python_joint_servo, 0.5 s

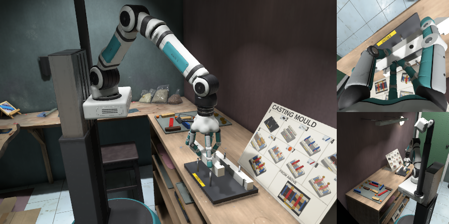R joints 45 38 92 0 51 -60, 474 -411 135, 0 1 -100, 96 26 0, 22, tips 0 -21 147, 90 -30 145, 9 15 146, -10 15 146, -100 -32 140. Torso joints 713. Base. Camera 295 -1234 584, 6 94 -33, 100 -7 -3
arm.servo_j([0.783, 0.659, 1.603, 0.004, 0.883, -1.051])
arm.gripper.move(0.022)
arm.move_thumb(0.000, -0.021, 0.147)
arm.move_index(0.090, -0.030, 0.145)
arm.move_middle(0.009, 0.015, 0.146)
arm.move_ring(-0.010, 0.015, 0.146)
arm.move_little(-0.100, -0.032, 0.140)
torso.move(0.713)
base.move(0.000, 0.000, 0.000)

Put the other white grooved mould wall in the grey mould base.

arm.servo_j([0.800, 0.693, 1.577, -0.004, 0.866, -1.065])
arm.gripper.move(0.007)
arm.move_thumb(0.000, -0.002, 0.136)
arm.move_index(0.089, -0.029, 0.145)
arm.move_middle(0.014, 0.000, 0.141)
arm.move_ring(-0.015, 0.002, 0.141)
